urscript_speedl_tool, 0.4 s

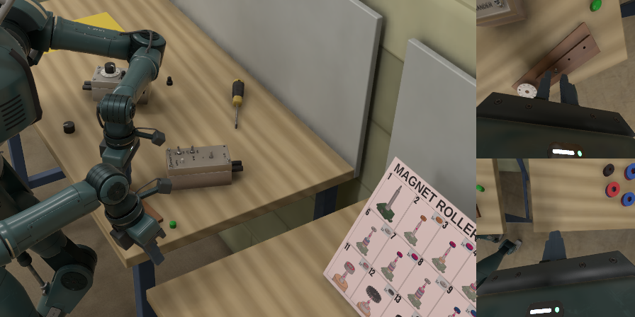R -135 1102 1062, 36 93 6, 65 -21 -73, 0. L -235 1181 1369, 0 100 0, -24 0 -97, 19. Base. Camera 1247, 1 63 78, 100 -2 0

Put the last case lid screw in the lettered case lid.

speedl(in_tool([0.000, 0.000, 0.000, 0.00, 0.00, 0.00]), a=5) # right
rq_move(254) # right
speedl(in_tool([0.004, 0.001, 0.018, 0.00, 0.00, 0.00]), a=5) # left
rq_move(212) # left
set_base([0.000, 0.000, 0.000])
